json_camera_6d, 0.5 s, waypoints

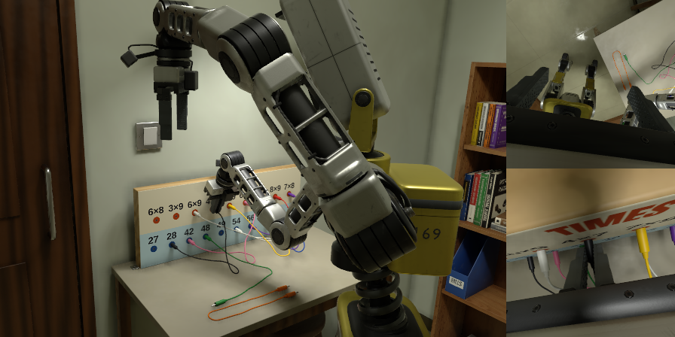R -126 136 1484, -30 76 58, 82 -12 57, 11. L -156 -79 872, -3 97 25, 9 -25 97, 110. Base. Camera 668, 3 -97 -25
{"right": {"position": [-0.126, 0.136, 1.484], "rotation": [-0.498, -0.644, 0.581, 0.815, -0.119, 0.567], "gripper": 0.011}, "left": {"position": [-0.156, -0.079, 0.872], "rotation": [-0.996, -0.051, 0.076, 0.086, -0.245, 0.966], "gripper": 0.110}, "base": [0.000, 0.000, 0.000]}

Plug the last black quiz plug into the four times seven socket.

{"right": {"position": [-0.125, 0.135, 1.483], "rotation": [-0.496, -0.649, 0.578, 0.815, -0.118, 0.567], "gripper": 0.026}, "left": {"position": [-0.155, -0.078, 0.872], "rotation": [-0.996, -0.051, 0.075, 0.086, -0.246, 0.965], "gripper": 0.110}, "base": [0.000, 0.000, 0.000]}
